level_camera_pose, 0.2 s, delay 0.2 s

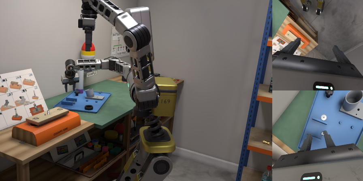R -414 583 1942, -9 91 41, 90 -10 42, 40. L -192 181 1270, 0 100 0, 10 0 -100, 110. Base. Camera 696, 2 28 96, 100 -7 0
R397646736491591541590490542040 L452545567500600500510500400110 B500500500

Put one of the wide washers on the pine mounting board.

R398652752498590544599496513040
